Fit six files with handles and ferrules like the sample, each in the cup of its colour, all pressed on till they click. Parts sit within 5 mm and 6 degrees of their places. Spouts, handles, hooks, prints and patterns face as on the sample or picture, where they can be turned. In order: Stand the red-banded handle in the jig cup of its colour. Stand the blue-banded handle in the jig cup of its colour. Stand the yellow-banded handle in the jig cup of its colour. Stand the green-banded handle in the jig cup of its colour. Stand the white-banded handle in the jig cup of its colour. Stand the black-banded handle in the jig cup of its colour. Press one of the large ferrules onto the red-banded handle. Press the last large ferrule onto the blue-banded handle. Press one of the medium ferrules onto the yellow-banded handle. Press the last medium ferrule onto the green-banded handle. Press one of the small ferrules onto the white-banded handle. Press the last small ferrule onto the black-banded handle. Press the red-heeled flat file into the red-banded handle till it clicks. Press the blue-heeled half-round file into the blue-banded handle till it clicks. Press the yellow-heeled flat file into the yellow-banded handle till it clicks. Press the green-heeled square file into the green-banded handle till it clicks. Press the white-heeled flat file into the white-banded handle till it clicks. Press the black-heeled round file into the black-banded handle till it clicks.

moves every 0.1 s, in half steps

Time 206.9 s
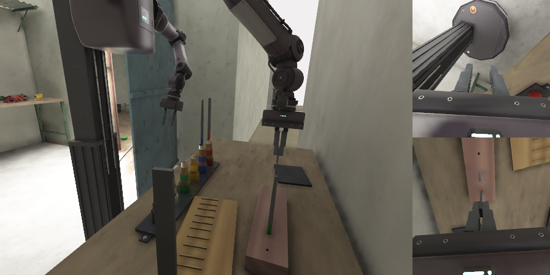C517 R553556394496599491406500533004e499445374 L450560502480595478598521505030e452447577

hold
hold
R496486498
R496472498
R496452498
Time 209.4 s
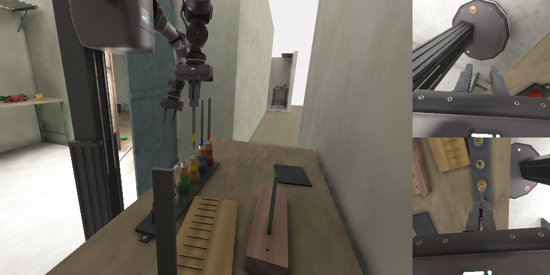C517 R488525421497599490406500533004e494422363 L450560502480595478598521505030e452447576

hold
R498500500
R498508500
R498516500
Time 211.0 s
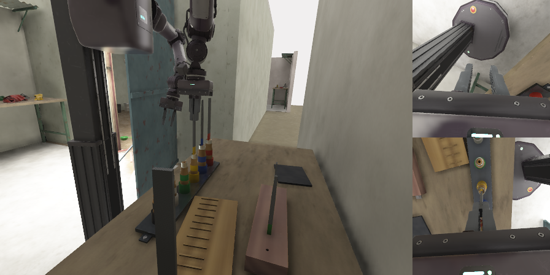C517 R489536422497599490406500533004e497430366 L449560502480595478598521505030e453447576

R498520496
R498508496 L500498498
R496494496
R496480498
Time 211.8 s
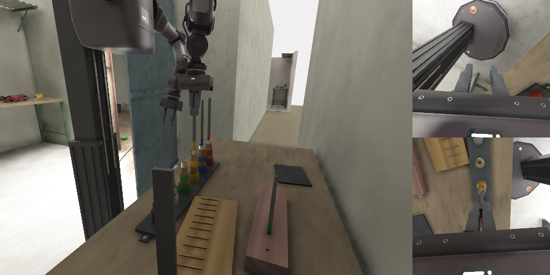C517 R489532422497599490406500533004e496427364 L449560502480595478598521505030e452447577

hold
R498500498
hold
hold
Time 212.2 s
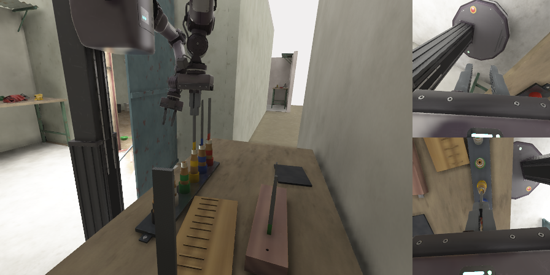C517 R489532421497599490406500533004e496427364 L450560502480595478598521505030e452447577

R496504500
R498512498
R498516498
R498516498
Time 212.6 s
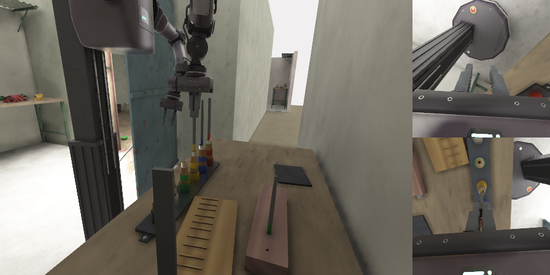C517 R489534422497599490406500533004e496429365 L450560502480595478598521505030e452447577

R498512498
R498508498500500500522
hold
hold
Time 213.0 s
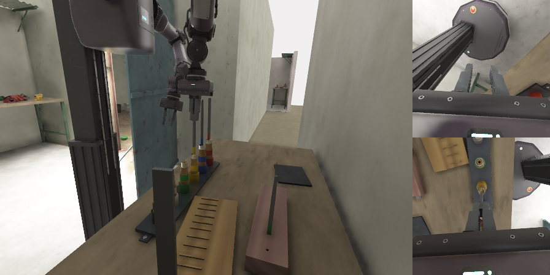C517 R489536421497599490406500533004e496430365 L450560502480595478598521505030e452447577

hold
hold
hold
R498498498
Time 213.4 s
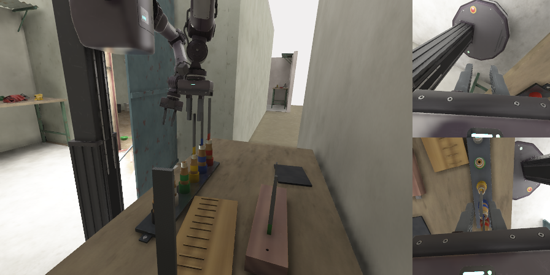C517 R489536422497599490406500533026e496430365 L450560502480595478598521505030e452447576

R498488498
R498474498
R500458494e492470490
R504448488e488460482
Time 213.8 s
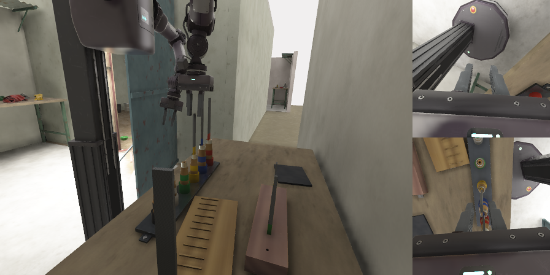C517 R489531421497599490406500533026e496426364 L450560502480595478598521505030e452447577

R515458472
R527478453
R538502431
R548516417
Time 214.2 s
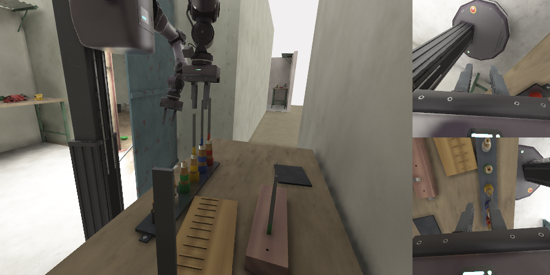C517 R494525414497599490406500533026e490422354 L450560502480595478598521505030e452447576

R552524411
R554526409
R554526411
R554524411e467522459
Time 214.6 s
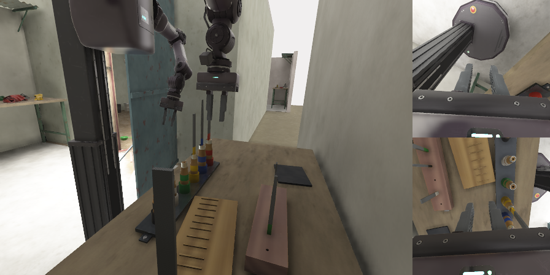C517 R507532392496599490406500533026e482424343 L450560502480595478598521505030e452447576

R554524411
R554526411e479528476
R554526411e484528484
R554526411
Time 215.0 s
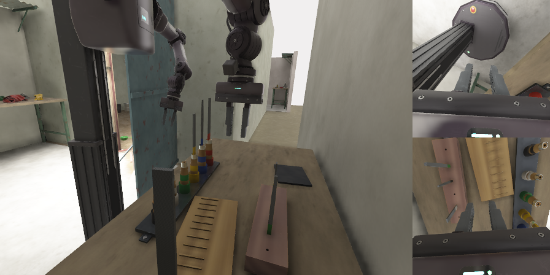C517 R520538373496599490406500533026e476430337 L450560502480595478598521505030e452448577

R554524413
R552524415
R548522421
R541518433
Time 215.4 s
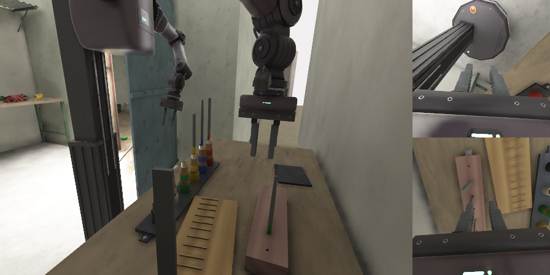C517 R532543354496599490406499533026e477433337 L450560502480595478598521505030e451448577

R529512455
R515506474
R504500488
R500498498
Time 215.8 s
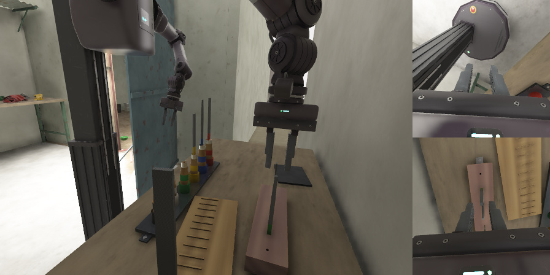C517 R536545347496599490406500533026e478434338 L450560502480595478598521505030e451448577

hold
hold
hold
hold
R496500502
